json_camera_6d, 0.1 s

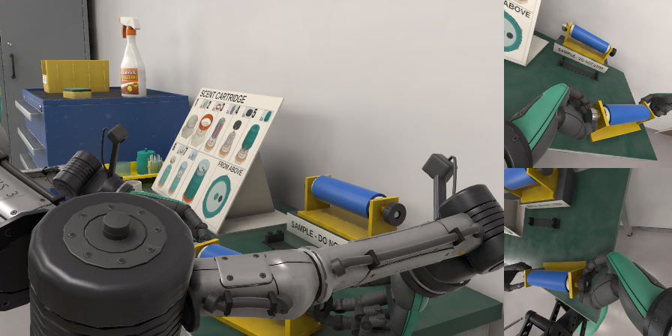R 87 160 625, -88 26 40, 47 62 62, 34, tips 15 21 124, 24 70 126, 6 71 126, -10 43 56, -22 42 51. L -89 123 796, 56 62 -55, -69 -2 -73, 24, tips 15 -25 124, 21 -64 126, 4 -64 125, -12 -58 122, -27 -60 109. Base. Camera 342, 0 -98 -20
{"right": {"position": [0.087, 0.160, 0.625], "rotation": [0.083, -0.737, 0.671, 0.472, 0.622, 0.624], "gripper": 0.034, "thumb": [0.015, 0.021, 0.124], "index": [0.024, 0.070, 0.126], "middle": [0.006, 0.071, 0.126], "ring": [-0.010, 0.043, 0.056], "little": [-0.022, 0.042, 0.051]}, "left": {"position": [-0.089, 0.123, 0.796], "rotation": [0.464, -0.782, -0.416, -0.687, -0.020, -0.727], "gripper": 0.024, "thumb": [0.015, -0.025, 0.124], "index": [0.021, -0.064, 0.126], "middle": [0.004, -0.064, 0.125], "ring": [-0.012, -0.058, 0.122], "little": [-0.027, -0.060, 0.109]}, "base": [0.000, 0.000, 0.000]}

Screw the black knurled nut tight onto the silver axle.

{"right": {"position": [0.085, 0.160, 0.625], "rotation": [-0.053, -0.866, 0.497, 0.600, 0.370, 0.709], "gripper": 0.039, "thumb": [0.014, 0.017, 0.124], "index": [0.024, 0.074, 0.125], "middle": [0.006, 0.075, 0.126], "ring": [-0.010, 0.042, 0.056], "little": [-0.022, 0.042, 0.051]}, "left": {"position": [-0.089, 0.123, 0.796], "rotation": [0.463, -0.782, -0.417, -0.688, -0.021, -0.726], "gripper": 0.009, "thumb": [0.017, -0.054, 0.114], "index": [0.020, -0.043, 0.118], "middle": [0.004, -0.057, 0.122], "ring": [-0.012, -0.058, 0.122], "little": [-0.027, -0.060, 0.109]}, "base": [0.000, 0.000, 0.000]}
